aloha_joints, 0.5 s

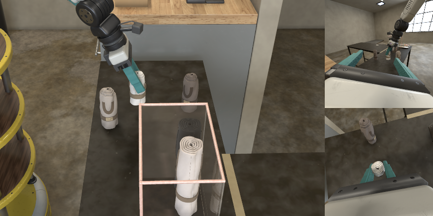R joints -27 43 -29 109 47 11 141, 688 -111 105, 42 1 -91, 1 -100 0, 32. L joints 47 38 6 123 80 78 -3, 547 220 238, 59 -81 -7, -78 -55 -29, 110. Camera 694 -1105 770, 5 80 -60, 100 -5 2
[0.828, 0.668, 0.105, 2.150, 1.388, 1.355, -0.059, 1.00, -0.464, 0.759, -0.504, 1.894, 0.818, 0.185, 2.469, 0.29]

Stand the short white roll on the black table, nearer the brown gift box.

[0.828, 0.668, 0.105, 2.150, 1.389, 1.355, -0.059, 1.00, -0.575, 0.779, -0.402, 1.876, 0.789, 0.186, 2.379, 0.28]
